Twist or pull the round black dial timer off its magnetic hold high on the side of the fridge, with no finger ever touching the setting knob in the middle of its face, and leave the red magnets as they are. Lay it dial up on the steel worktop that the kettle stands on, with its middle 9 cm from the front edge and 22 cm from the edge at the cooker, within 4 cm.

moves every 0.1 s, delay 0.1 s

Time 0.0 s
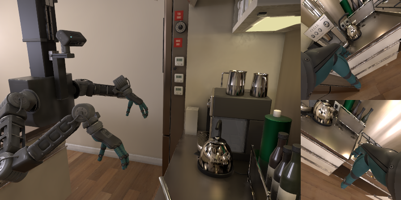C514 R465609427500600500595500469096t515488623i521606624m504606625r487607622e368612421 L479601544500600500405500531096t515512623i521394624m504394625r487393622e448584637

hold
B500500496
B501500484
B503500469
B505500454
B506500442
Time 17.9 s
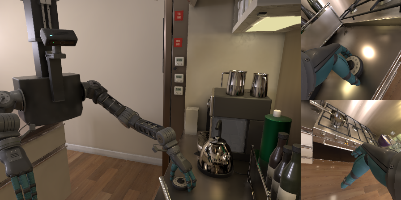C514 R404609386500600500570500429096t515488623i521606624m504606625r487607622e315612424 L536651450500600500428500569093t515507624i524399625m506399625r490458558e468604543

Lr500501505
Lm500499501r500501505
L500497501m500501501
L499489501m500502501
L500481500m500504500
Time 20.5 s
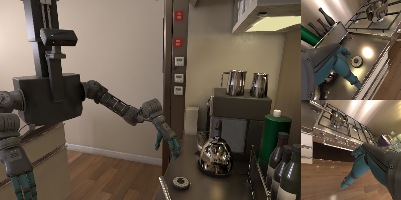C514 R404609386500600500570500429096t515488623i521606624m504606625r487607622e315612424 L519620464500600500428500569096t515509624i524397625m506397625r490460566e473607559

hold
hold
hold
hold
hold
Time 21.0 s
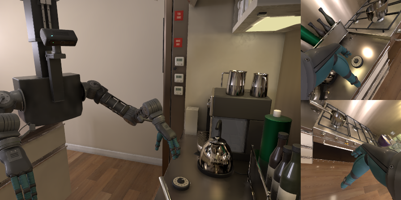C514 R404609386500600500570500429096t515488623i521606624m504606625r487607622e315612424 L519620464500600500428500569096t515509624i524397625m506397625r490460566e473607559

done
